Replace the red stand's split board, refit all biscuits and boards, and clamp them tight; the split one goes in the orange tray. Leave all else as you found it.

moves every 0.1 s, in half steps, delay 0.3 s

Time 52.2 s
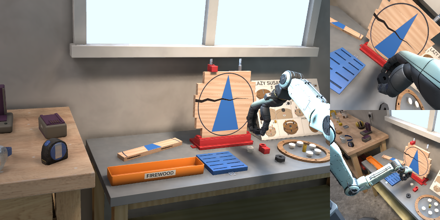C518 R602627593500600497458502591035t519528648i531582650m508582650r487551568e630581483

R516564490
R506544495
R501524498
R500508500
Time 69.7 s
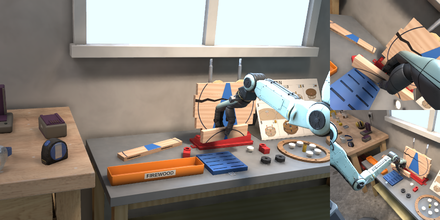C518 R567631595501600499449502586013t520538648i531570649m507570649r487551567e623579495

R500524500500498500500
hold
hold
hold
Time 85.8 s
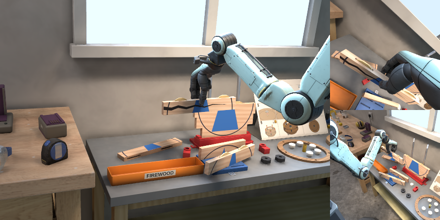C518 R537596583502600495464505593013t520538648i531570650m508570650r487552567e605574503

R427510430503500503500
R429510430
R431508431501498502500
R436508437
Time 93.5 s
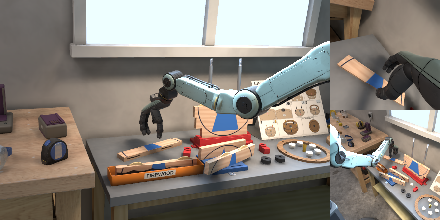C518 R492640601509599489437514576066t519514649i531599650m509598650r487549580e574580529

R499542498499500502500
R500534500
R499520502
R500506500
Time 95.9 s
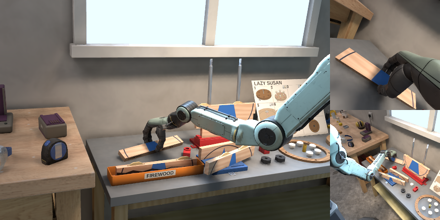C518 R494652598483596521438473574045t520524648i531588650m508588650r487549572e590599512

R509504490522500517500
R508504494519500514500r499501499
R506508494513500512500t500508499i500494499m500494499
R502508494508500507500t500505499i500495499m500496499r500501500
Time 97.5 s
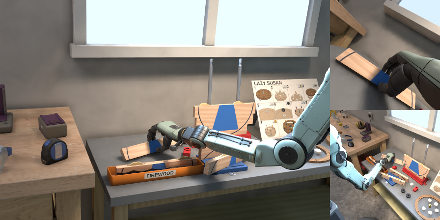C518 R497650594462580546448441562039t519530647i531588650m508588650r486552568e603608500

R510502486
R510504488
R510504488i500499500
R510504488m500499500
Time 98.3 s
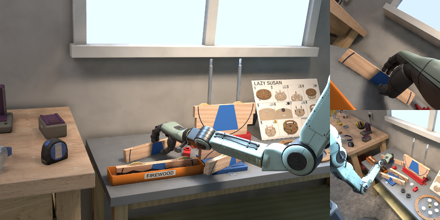C518 R501649589462580546448441562044t519527647i531589649m508590649r486552568e609611495

R503506497
R503506497m500497500
R504506495i501500499
hold
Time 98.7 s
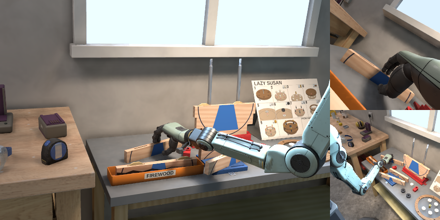C518 R502649588462580546448440562044t519527647i530589650m508591649r486552568e611611493

Rm499496499
Rm499495499
hold
R500500500t500499500m500495499
R500478500
R500452500
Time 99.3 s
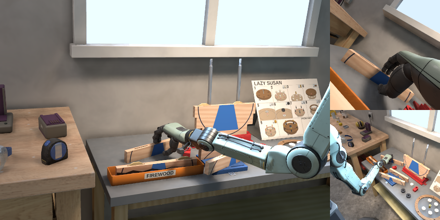C518 R503649587462580546448441562044t519527647i531589649m508591650r486552568e611611493

R499440502t500498501m500502500r500498504
R500448500t500497501m500503500r500497507
R500470500i500500501m500503501r500497508
Rr500499506
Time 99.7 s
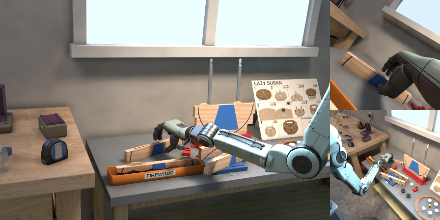C518 R503644587462581545448441562043t519526647i531589649m508586649r486552568e612612492

Rt501499500r500500504
Rr500500503
Ri500501500
Rt500496501i499506501m500495497
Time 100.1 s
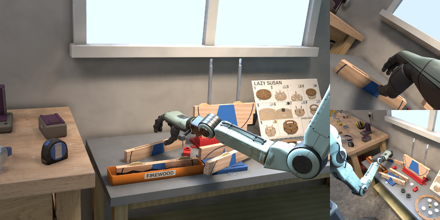C518 R503637587462581545448441562047t519524648i531590650m508590650r487548577e612612492

Rt500485502i496517502m499479485
Rt500479502i494523501m499465462
Rt500472499i491526497m500472452
Ri493515497m501487460
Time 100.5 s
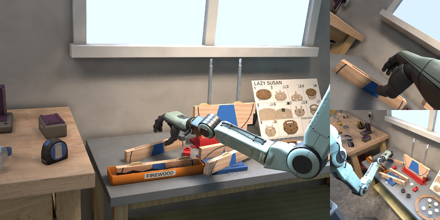C518 R503637587462581545448441562049t520522648i530592651m508588649r487548580e612612493

Rt500487497i495510497m501497483
Rm500499493
Rm500500496
R498498499t500505501i500499500
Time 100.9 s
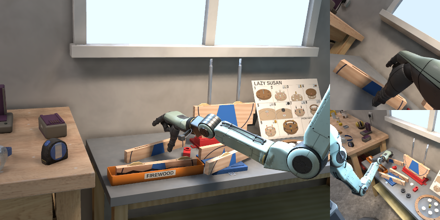C518 R503637587462581545448441562076t519492649i521621650m507553598r487548580e612612493

R486496490494504498500t500509501i500495501
R474492475487510494500t500512501i500492501
R463486464482516490500t500511500i500491501
R454484453479520487500t500511500i500490501
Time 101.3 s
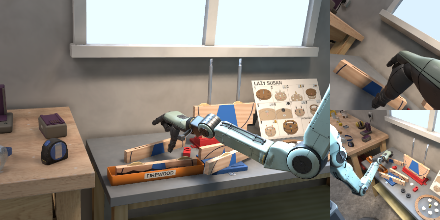C518 R503637587462581545448441562081t519489648i519625648m508553590r487548580e612612493

R447482448475522486500t500510500i500490500
R447482446473522486500t500509497i500490500
R448486443475520486500t501510490i500490496
R453492435475520486500t502511483i500490490
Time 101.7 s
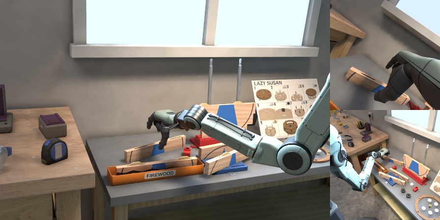C518 R496634579472588538453453574060t519504649i519613650m508553590r487548580e603609494

R461500421475522486500i501490486
R469510411475520486500t501505490i502491485
R479522410480516490500t501506496i503491491
R490526415484512491500t501509498i502491496
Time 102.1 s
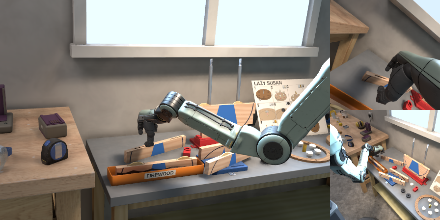C518 R485632565486596523463473589038t521518639i519598645m508553590r487548580e586603495

R499524435489508495500t500510499i501490499
R502518459492504498500i501490499
R502510480i501493500
Rt500504500i500495500
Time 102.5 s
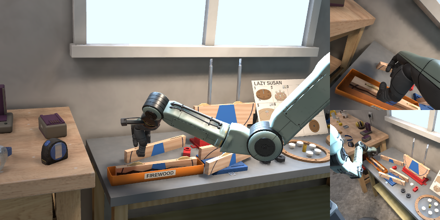C518 R481636545497599510474490596024t522526629i523586631m508553590r487548580e577598491

Rt500506500i500495500
Rt500497499i500498499
Rt501500499i501495499m500500497r500500498
Rt501500500i500499500m501500500r500500501
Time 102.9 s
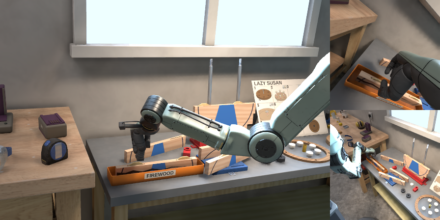C518 R481639539498600507475493597009t522535629i524575631m508552590r487548580e577598489

Rt500503501m500500501r500500501
Rt500504500
R500512500t499500500i500499500
R500532500t500502499i501497499m500500498r500500498
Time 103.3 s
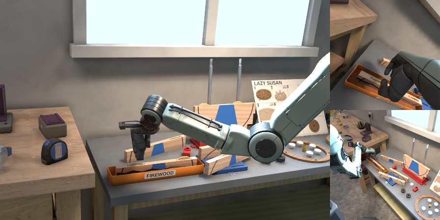C518 R481639539498600507475493597007t523536628i524571630m508552588r487548579e577598489

R501540498501500498500t500502500i500500501m500501500r500500499
R500534500t500502500i500499500m500500501
R500524500t500502500i500502500m500500501r500500501
Ri500501500
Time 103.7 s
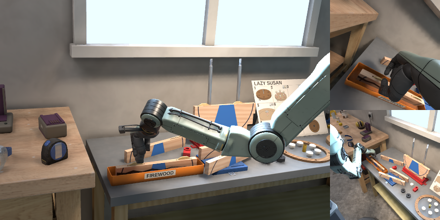C518 R481643539498600507475493597004t522538628i525571630m508552588r487548579e577599489

hold
hold
hold
Rt500503500i500496500
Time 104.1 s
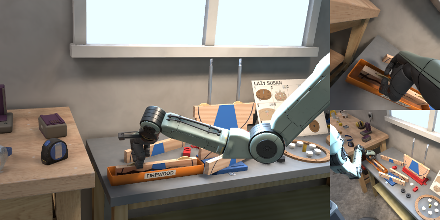C518 R481647539499600507475493597003t522541628i524572631m508553590r487548580e577599489

Rt500504500i500495500
Rt500504500i501495500
Rt500503501i501495500
Rt500503501i501495500
Rt499500500i500496500
Rt500501498i500499498r500500499
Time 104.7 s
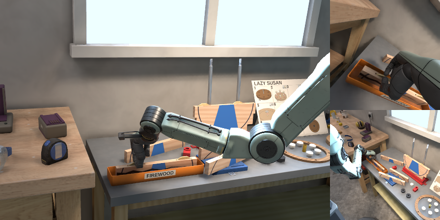C518 R481647539499600507475493597000t523544628i524568631m508552589r487548580e577599489

Rt500503497i500497497m500500497r500500497
Rt501505497i501496497m500500496r500500496
Rr500500496
Rt501505498i501495498m500500496r500500497
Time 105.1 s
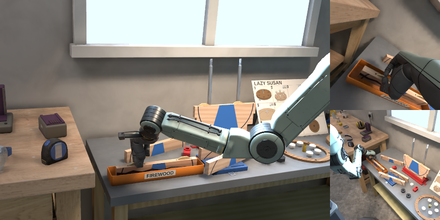C518 R481647539498600507475493597000t522545629i525564632m508552589r487548580e577599489

R500492500m500500496r500500497
R500478500m500500496r500501497
R500466508500498500500t501506498m500500496r500501497
R501460523500494500500m500500496r500501497
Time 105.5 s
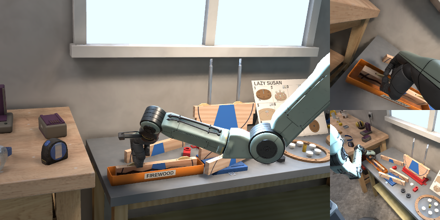C518 R481647539499600507475493597000t522546628i525564630m508553585r487548575e577599489

R504468549501488502500
R505490579501482502500m500501497r500501497
R506508596501478502500
R505510602503478503500
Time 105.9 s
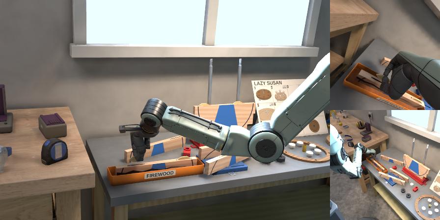C518 R481642540498600507474493596000t522546628i525564631m508553580r487549571e577598490

R506512598505478504500m500501499r500502499
R505510594505478504500
R505508579503482503500
R503504557501488502500
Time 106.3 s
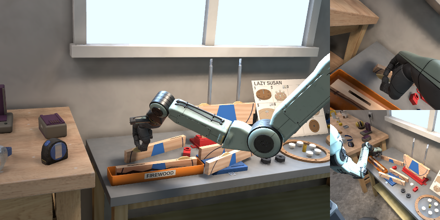C518 R482640561496600508459491591000t522546628i525564631m508554577r486550568e580598499

R502504534501492502500
hold
R499500502
hold
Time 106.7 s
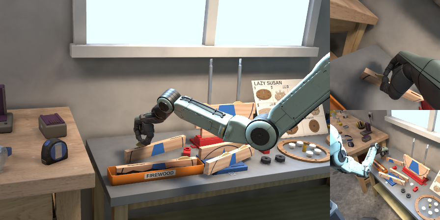C518 R483642578493599509447489584000t522546628i525564631m508555576r486552567e581596507

hold
R498508506500502500500
R497516510498502499500
R496516507
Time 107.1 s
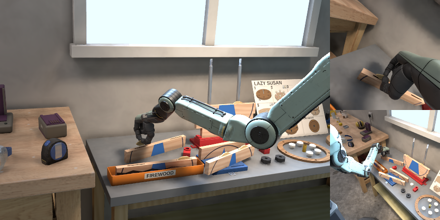C518 R483643580493599509446488583000t522546628i525564631m508555576r486552567e581596508

R497516503498502499500
R499516502
R500514500
hold
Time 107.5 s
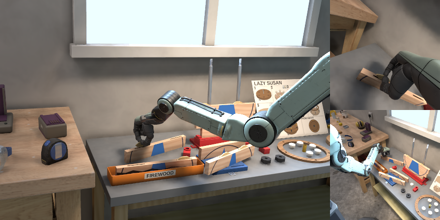C518 R482645581493599508447489584000t522546628i525564631m508555576r486552567e580595509

hold
hold
Rt500503499i500497499
Rt500500499i500499500
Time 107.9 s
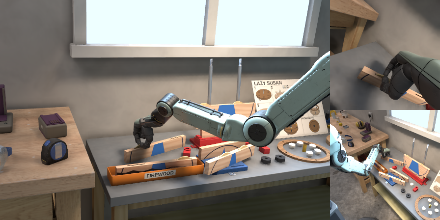C518 R482648581493599508447490584000t522546628i525564631m508555576r486552567e579595509

Rt500499500i500501500
hold
Rt500499500i500502499
R502498501t500498500
